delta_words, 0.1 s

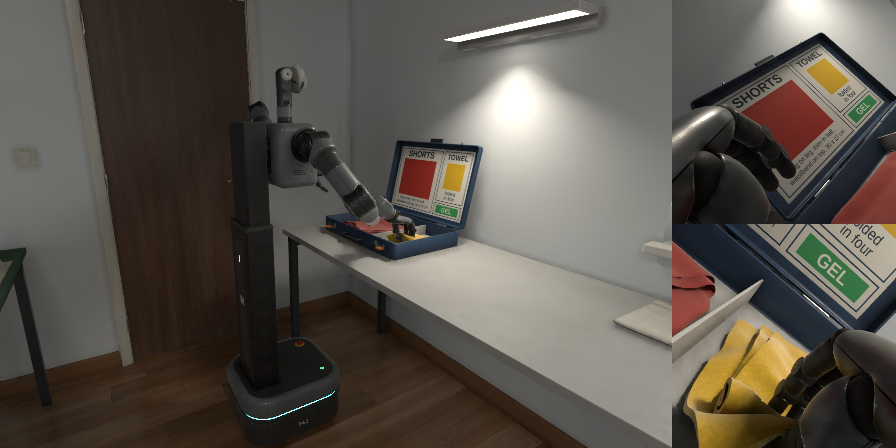R 304 511 1681, 19 98 12, 83 -22 52, 17, tips 16 29 124, 25 63 125, 6 62 125, -14 62 121. L -33 346 2095, 64 76 -8, -76 65 9, 40, tips 16 -18 124, 26 -75 125, 6 -75 125, -15 -76 121. Base. Camera 561, 0 26 97, 100 0 0

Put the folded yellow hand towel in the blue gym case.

R left 3 down 1 near 1 tipnear 2 tipleft 3 open 7t504496499i501508499m500507498r499507500 Lt500499500i500500500m500500500r500501500 B500500500
